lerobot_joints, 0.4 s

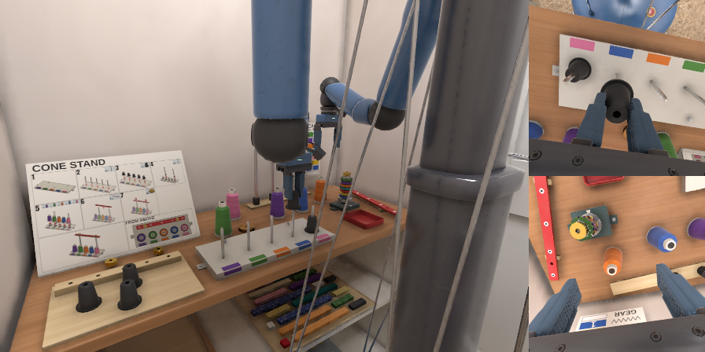R joints 12 14 99 0 -113 -12, 502 -307 257, 0 0 -100, 0 100 0, 94. L joints -42 -7 106 0 -99 43, 311 5 160, 0 0 -100, -1 100 0, 28. Torso joints 831. Base. Camera -324 498 424, 82 -51 -25, -52 -85 0
{"right_j1.pos": 12.2, "right_j2.pos": 14.2, "right_j3.pos": 98.5, "right_j4.pos": 0.0, "right_j5.pos": -112.6, "right_j6.pos": -12.2, "right_grip.pos": 100, "left_j1.pos": -42.2, "left_j2.pos": -6.8, "left_j3.pos": 105.9, "left_j4.pos": 0.1, "left_j5.pos": -99.2, "left_j6.pos": 42.7, "left_grip.pos": 30, "t1.pos": 830.6, "forward.pos": 0.0, "left.pos": 0.0, "turn_left.pos": 0.0}

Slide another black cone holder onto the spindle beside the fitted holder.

{"right_j1.pos": 12.2, "right_j2.pos": 14.2, "right_j3.pos": 98.5, "right_j4.pos": 0.0, "right_j5.pos": -112.7, "right_j6.pos": -12.2, "right_grip.pos": 100, "left_j1.pos": -42.2, "left_j2.pos": -6.7, "left_j3.pos": 99.4, "left_j4.pos": 0.1, "left_j5.pos": -92.8, "left_j6.pos": 42.7, "left_grip.pos": 0, "t1.pos": 830.6, "forward.pos": 0.1, "left.pos": 0.0, "turn_left.pos": 0.0}
